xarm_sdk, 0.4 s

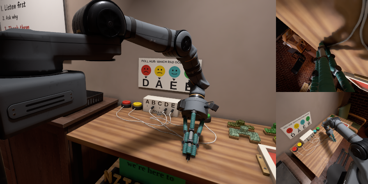R 389 -309 21, -70 -3 -71, 71 1 -71, 19. Base. Camera -139 -351 356, 88 41 -24, 43 -90 2
arm.set_servo_cartesian([389.3, -308.8, 20.8, -135.2, 0.5, 91.5])
arm.set_gripper_position(123)
base.move(0.0, 0.0, 0.0)

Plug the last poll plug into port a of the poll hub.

arm.set_servo_cartesian([390.2, -309.0, 19.0, -135.1, 0.5, 91.5])
arm.set_gripper_position(0)
